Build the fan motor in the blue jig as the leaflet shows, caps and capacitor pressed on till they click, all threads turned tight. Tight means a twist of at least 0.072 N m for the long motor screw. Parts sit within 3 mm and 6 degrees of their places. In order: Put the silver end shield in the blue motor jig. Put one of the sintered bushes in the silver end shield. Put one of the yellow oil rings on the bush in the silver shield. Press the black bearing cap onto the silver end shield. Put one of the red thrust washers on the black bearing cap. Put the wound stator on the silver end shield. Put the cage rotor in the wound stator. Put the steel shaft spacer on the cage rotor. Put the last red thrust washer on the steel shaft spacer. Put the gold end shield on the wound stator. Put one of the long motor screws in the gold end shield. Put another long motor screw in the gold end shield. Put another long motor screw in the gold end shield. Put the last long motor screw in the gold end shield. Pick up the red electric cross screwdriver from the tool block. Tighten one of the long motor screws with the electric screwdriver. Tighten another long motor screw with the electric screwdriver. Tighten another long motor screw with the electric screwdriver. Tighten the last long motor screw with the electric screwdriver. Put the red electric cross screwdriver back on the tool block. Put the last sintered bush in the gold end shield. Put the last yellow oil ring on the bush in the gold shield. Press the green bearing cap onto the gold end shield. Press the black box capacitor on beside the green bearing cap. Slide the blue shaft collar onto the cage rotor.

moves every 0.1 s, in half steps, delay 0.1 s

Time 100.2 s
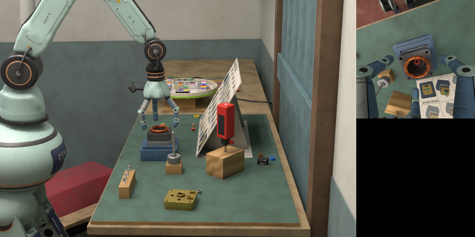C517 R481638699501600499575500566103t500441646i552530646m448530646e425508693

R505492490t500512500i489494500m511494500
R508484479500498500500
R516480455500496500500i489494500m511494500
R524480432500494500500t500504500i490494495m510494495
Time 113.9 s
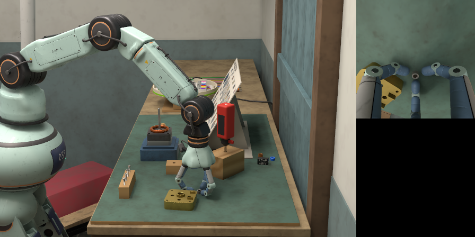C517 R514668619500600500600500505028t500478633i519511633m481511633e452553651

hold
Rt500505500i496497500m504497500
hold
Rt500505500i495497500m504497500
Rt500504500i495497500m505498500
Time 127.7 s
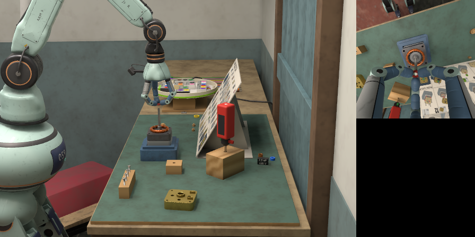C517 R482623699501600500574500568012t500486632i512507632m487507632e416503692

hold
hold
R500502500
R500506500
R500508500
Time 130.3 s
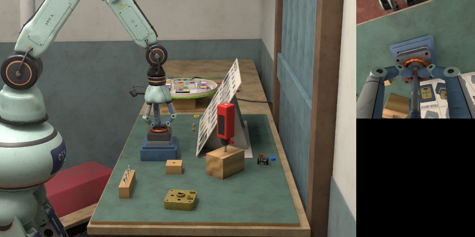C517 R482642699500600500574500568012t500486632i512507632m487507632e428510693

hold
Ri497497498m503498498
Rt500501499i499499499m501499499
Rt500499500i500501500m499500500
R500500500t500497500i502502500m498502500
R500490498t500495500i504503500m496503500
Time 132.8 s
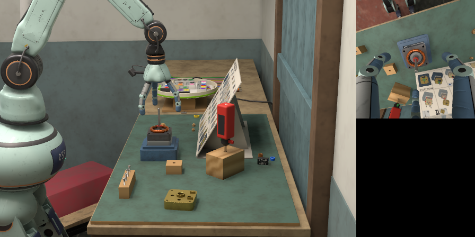C517 R482624699500600500574500568138t500425648i568539648m433539648e416503692

hold
Rt500498499
R500492498t500512500i490494500m510494500
R501478494502496500500
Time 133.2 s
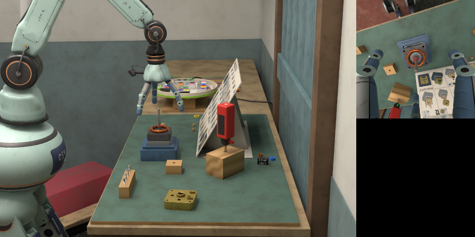C517 R482623699500600500574500568142t500421647i569540647m432540647e416503692

R504470474502492500500t500511500i490494500m510494500
R511470443500488500500t500507499i497498499m503498499
R517482417498484500500i496498500m503498500
R520502401498482500500t500498500i499499500
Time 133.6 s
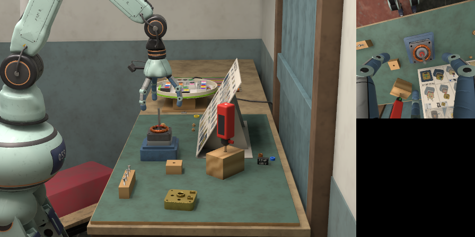C517 R484617688501600500568499574119t500434647i559534647m441534647e414502688

R521518395500482500500t500498501i492496501m508495501
R519528397500482500500t500499500i499500500m500499500
R521532397498480500500t500504500i495497500m504497500
R521536397498480500500t500503499i501501499m498501499
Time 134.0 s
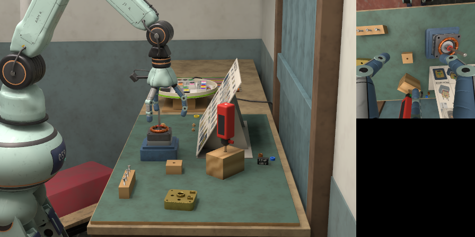C517 R488623666500600501556499583113t500433647i555532647m445531647e421506680

R521540399498482500500t500503500i496498500m504498500
R518540401498482500500t500500499i502501500m498502500
R518542401498482500500
R520544401498482500500t500499500
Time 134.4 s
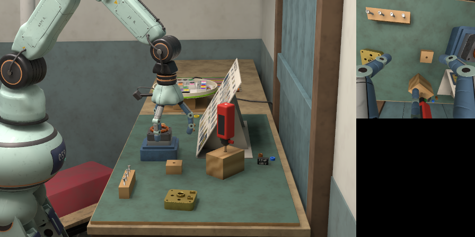C517 R493631644500600501544499590112t500435646i555532647m445532647e430515669

R520546403498482498500
R520548403498482498500
R518548403498482500500
R518546407498482500500
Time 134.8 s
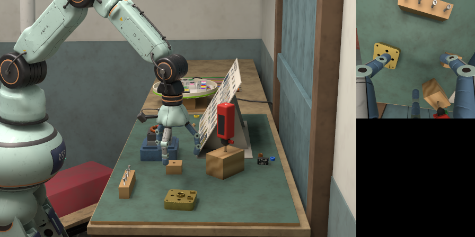C517 R497642623500600501531499595114t500435647i556532647m444533647e437526657

R517544415498482498500
R514538429498486498500
R510528449498490500500
R509518467498494500500
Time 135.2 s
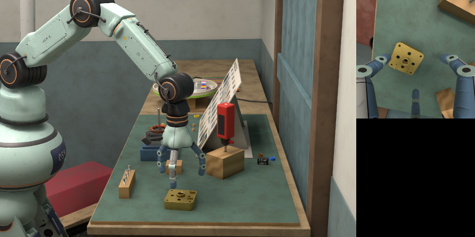C517 R500650607500600501521499598114t500435647i556532647m444533647e441538647

R504510482
hold
R500500500
hold
hold
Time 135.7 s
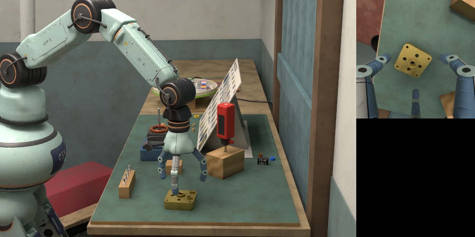C517 R501651605500600500520500598114t500435647i556532647m444533647e441540646

hold
R502512500500498500500
R502526500
R502540500
R502544498
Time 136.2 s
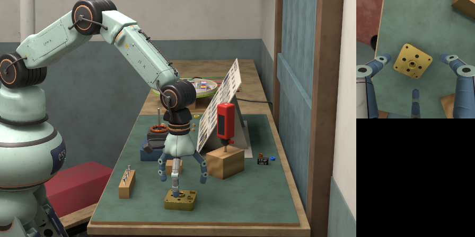C517 R501655605500600500519500598114t500435647i556532647m444533647e443543645

R500536500
R500522500
R500512500
hold
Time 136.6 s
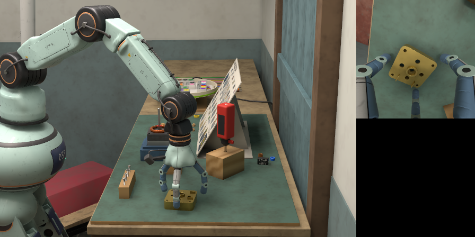C517 R501662605500600500519500598114t500435647i556532647m444533647e444546644

hold
hold
Rt500507500i497498500m503498500
hold
Ri496498500m503498500
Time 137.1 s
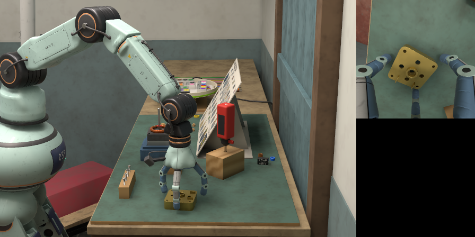C517 R501662604500600500519500598108t500440647i554531647m446531647e444546644

Ri496498500m504498500
Ri496498500m504498500
Rt500496500i496498500m504498500
Ri496498500m504498500
Ri496498500m504498500
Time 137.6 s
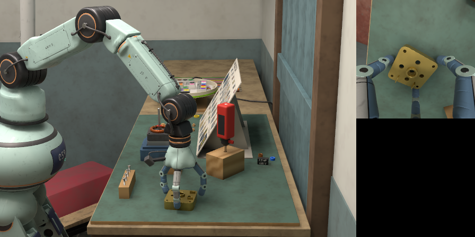C517 R501662604500600500519500598101t500439647i549528647m451529647e444546644

Ri496497500m504498500
Ri496497500m504497500
Ri501500500m504497500
Rt500507500i496498500
Rt500514500i487493499m513493499
Rt500522499i476487496m523487496
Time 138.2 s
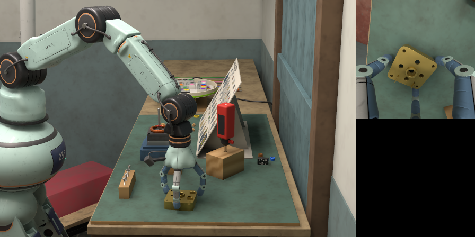C517 R501662605500600500519500598095t500441647i547526647m454526647e444546644

Rt500524497i469483492m530483492
hold
R500492502500502500500i470484493m530484493
R499480506500508500500
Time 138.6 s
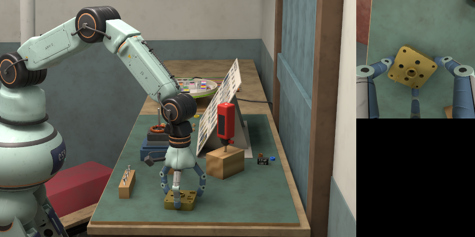C517 R501661605500600500519500598090t500445647i545525647m455525647e444546644

R497470514500518500500
R494468526500528500500
R493466534500536500500
R493468538502538500500
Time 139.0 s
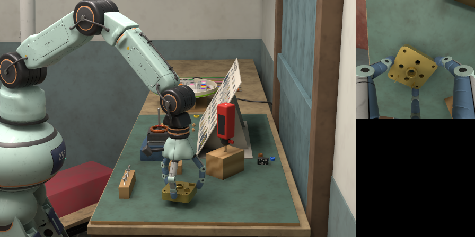C517 R500655609500600500538500592090t500445647i545525647m455525647e442539648

R493472538502536500500
R493474538500536500500
R493472538500538500500m530485493
R491472539500538500500
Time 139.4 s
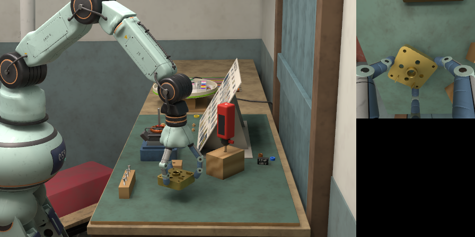C517 R498649618501600500563500578090t500445647i545526647m455525647e440532653

R491474539500536502500
R493474540502536502500
R493474540502538500500
R493476540500538500500
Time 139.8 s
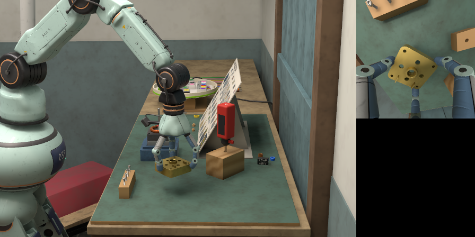C517 R496644626500600500582500557090t500445647i545526647m455525647e437526658

R491476539500536500500i469485493m531486493
R491476539500536500500
R491476539502538500500
R493476540502538500500
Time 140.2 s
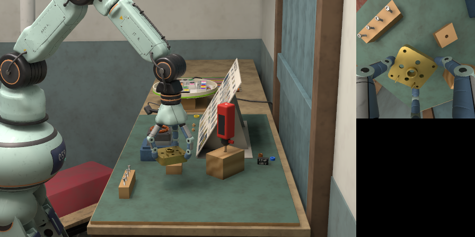C517 R494639635500600500595500532090t500445646i545526647m455526647e434520664

R492476542500536500500
R492476542500536502500
R493476540500536500500
R491478539502538500500
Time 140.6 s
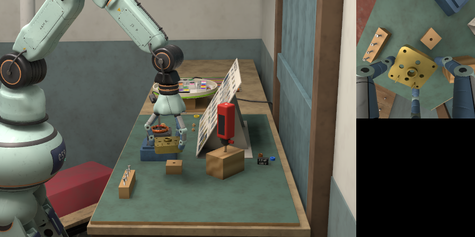C517 R493634644500600500600500505090t500445646i545526647m455526647e430515669

R490478541502538500500
R492476542500536500500
R492476542500538500500
R490478541502538500500
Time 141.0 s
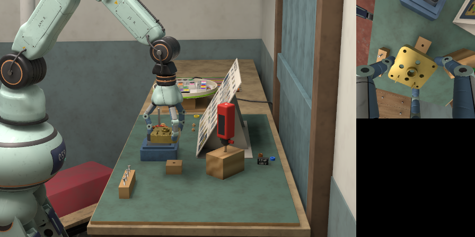C517 R491629653501600500597499476090t500445646i545526647m455526647e426511674

R490480541502538500500i468486493
R492478542500536502500
R492478542500536502500
R490480541502538500500
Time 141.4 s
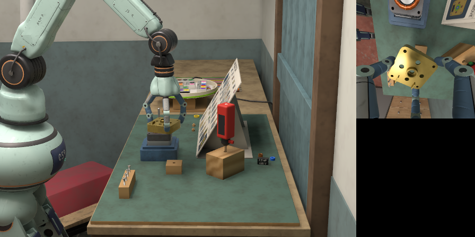C517 R489624662500600500587500450090t500445646i545526647m455526647e423508679

R490480541502538500500
R492480542500536500500
R492480544500536500500
R490482543500538500500
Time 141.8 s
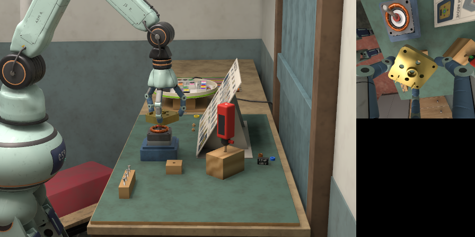C517 R487620671500600500569500428090t500445646i545527647m455526647e419505683

R490482543502538500500
R490482543502538500500
R490484541500536500500m532487493
R492484544500536500500
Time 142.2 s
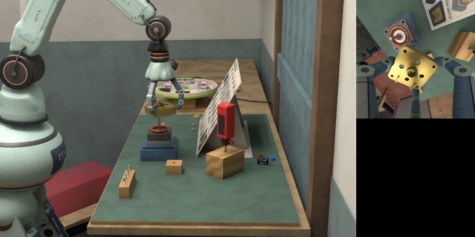C517 R485617680500600500546500411090t500446646i545527647m455526647e415503686

R492486545502538500500
R490488543502538500500
R490492543500536500500
R490496545500536500500
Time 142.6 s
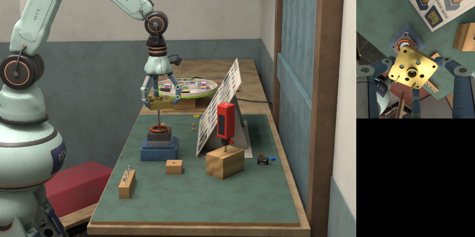C517 R483615690500600500520500402090t500446646i545527647m456527647e412501689

R492508542502536500500
R493522532502534500500t500520498i468487493
R496530518500526500500
R499528506
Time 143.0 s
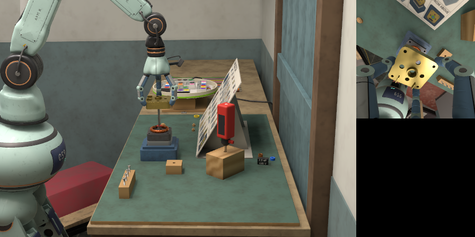C517 R482619697500600500495500400090t500446646i545527647m455527647e414502691

R500518502
R498508500502500500500
R500500500
hold
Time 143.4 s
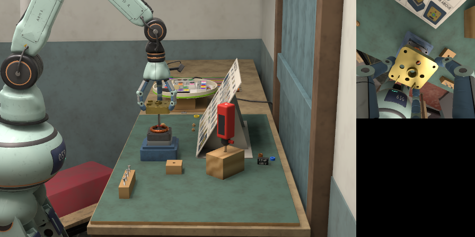C517 R482621697500600500494500400090t500446646i545527647m455527647e415503691

R500498500
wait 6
R500502500
R500506502498500500500
R500508502
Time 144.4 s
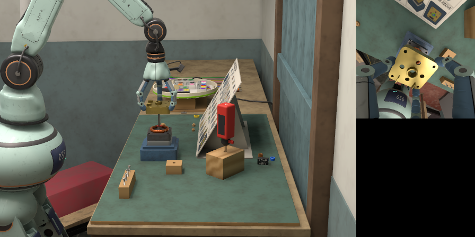C517 R482622697500600500494500400090t500446646i545527647m455527647e415503691

R502510504498498502500
R500510502498498502500
R500508502
R500508500
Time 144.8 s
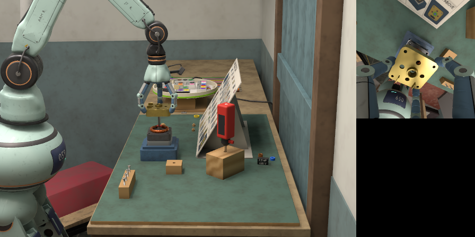C517 R482624698499600498495498400090t500446646i545527647m455527647e417504692

R500508500t500519498m532487493
R500508500
R500508500
hold
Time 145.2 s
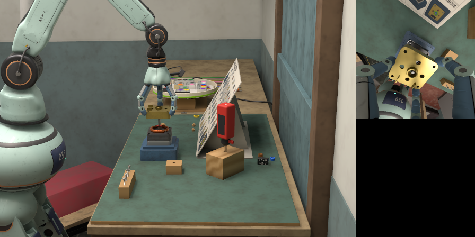C517 R482626698499600498495498400090t500446646i545527647m455527647e419505692

hold
R500500500
hold
hold
R498508500
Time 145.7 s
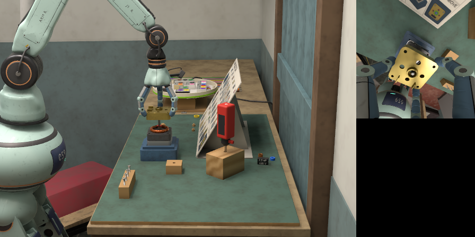C517 R482627698499600498495498400090t500446646i545527647m455527647e419505692

R496522500
R498536498
R500544498
R500540500
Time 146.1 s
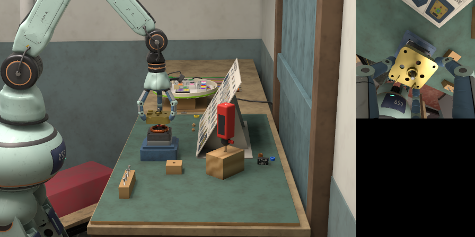C517 R481633698499600498495498400090t500446646i545527647m455527647e423507692

R500530500
R500522500
R498514500
R498506500
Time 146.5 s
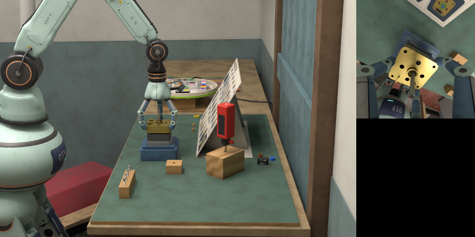C517 R481639698499600498495498400090t500446646i545527647m455527647e427510693

Rt500518498i467487492m532488492
R500502500
hold
R500498500500500500500
hold
R500500500
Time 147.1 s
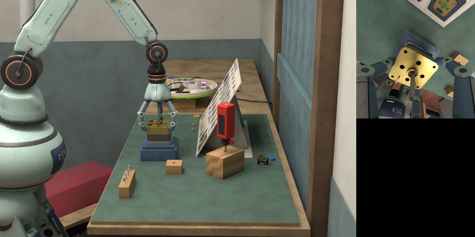C517 R481639698499600499495499400090t500447646i545528647m455528647e426509692

hold
R500500500t500515499i473488495m527488495
R500502500t500506500i488495499m512495499
R500504500498500500500t500499500i501500500m499500500
Rt500497500i502501500m498501500
Rt500495500i504502500m496502500
R498492500t500495500i504502500m496502500
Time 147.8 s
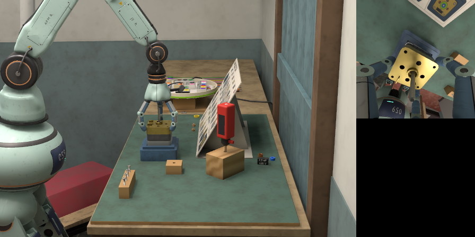C517 R481640698499600498495498400095t500444646i547529647m453528647e427510693

R498478500t500497500i504501500m496502500
R500456500i502500500m498500500
R500436500
R500432502
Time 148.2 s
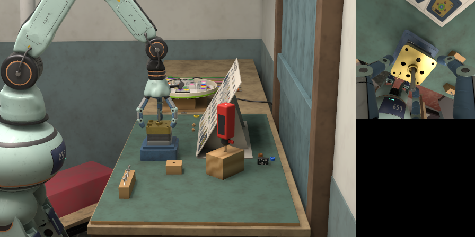C517 R481633698500600498495498400102t500441646i551530647m449530647e421506692

R500444502
R500460500
R500474500
R502488500
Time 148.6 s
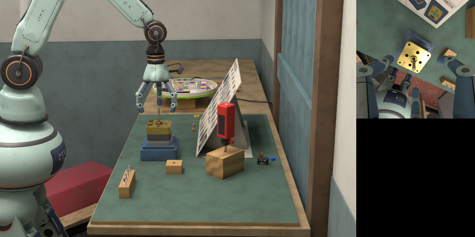C517 R481622698500600498495498400102t500441646i551530647m449530647e415503692

R502496500
hold
hold
hold
R497492492500490500500t500511500i492495500m508495500
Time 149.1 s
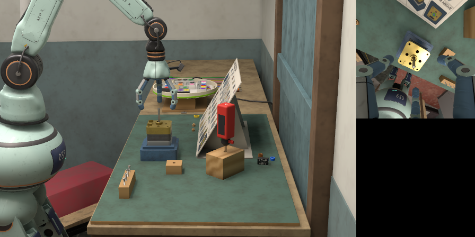C517 R481621698499600498495498400102t500441646i551530647m449530647e415503692

R494486481500480500500t500514500i490494500m510494500
R489492469500470500500t500512500i490494500m510494500
R485500461500464500500i490494500m510494500
R484508456500462502500t500508500i490494500m510494500
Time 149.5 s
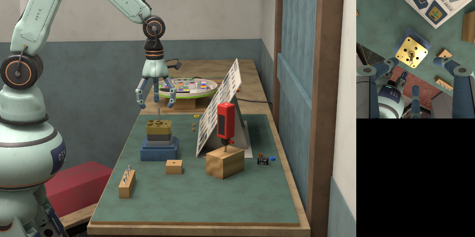C517 R480619693500600498513498401079t500453646i541524647m459524647e412501690

R486514457500462502500t500511500i490494500m510494500
R486518457500462500500t500511500i490494500m511494500
R485518459500462500500t500512500i489494500m511494500
R483516458500462500500t500512500i489494500m511494500
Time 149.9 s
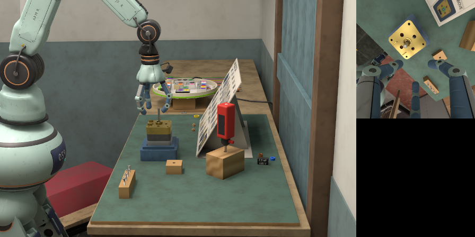C517 R476622683500600499540499408054t500465647i530518647m470517647e412501687

R483518458500462500500t500512500i489494500m511494500
R485520459500462500500t500512500i490494500m510494500
R485522459500462502500t500503499i496497498m504497498
R485520459500460502500t500510496i487492494m513492494
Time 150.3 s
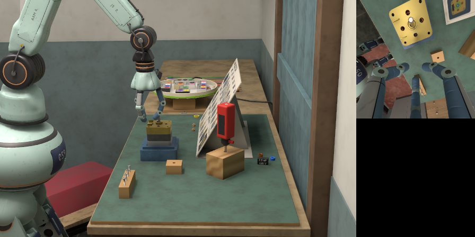C517 R473626674500600499565500424025t500479647i518511647m482510647e413502684

R487520459500462500500t500503499i496497498m504497498
R485522459498462500500t500511496i488493494m512493494
R485522459498462500500t500514494i483490490m517491490
R485522461500462500500t500498501i502501502m498501502
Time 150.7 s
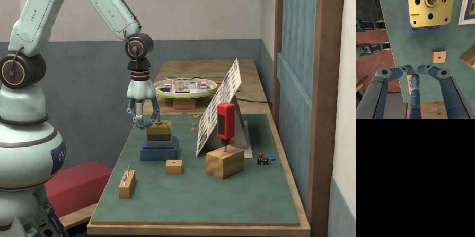C517 R470631665500600499584500446005t500487643i508505642m492504642e415503680

R485522459500460500500t500502500i496498499m504498499
R485522459500460500500t500493504i508506505m491506505
R485522461500462500500m493505504
R485522461500462500500
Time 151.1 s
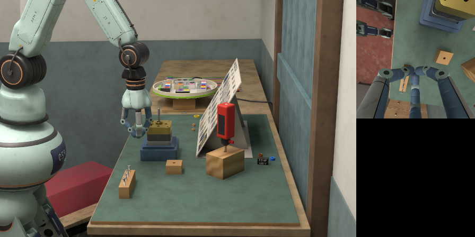C517 R467636656500600500596500472006t500487645i509505644m491505644e417505675

R485524461498462500500
R487524461498462500500i502501501
R487524461500462500500
R485524459500462500500
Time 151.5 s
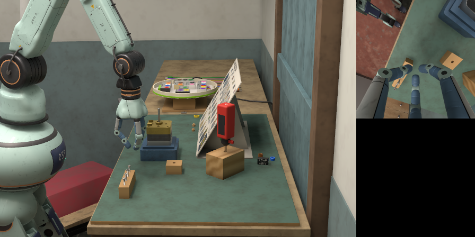C517 R464641648500600500600500501017t500483646i514508646m486508646e419507670

R485522463498464500500
R490516471498472500500
R494512481500480500500
R497506490
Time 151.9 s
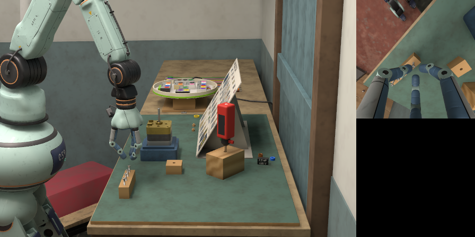C517 R461645641501600500597499524018t500483646i515509647m486508646e421510666

hold
hold
hold
hold
R500510502500500502500
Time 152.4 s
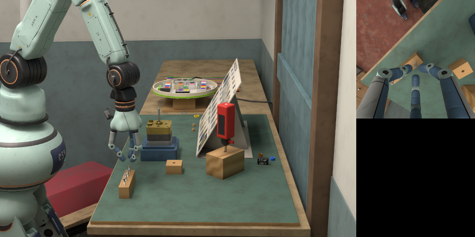C517 R461646640501600500596499527018t500483646i515509647m486508646e421510665

R500520502
R502530500
R502534500498500500500
R500530500
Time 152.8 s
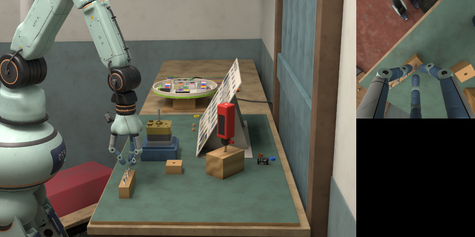C517 R461651640500600500596500527018t500483646i515509647m486508646e425513663

R500518500
R500508500
hold
hold
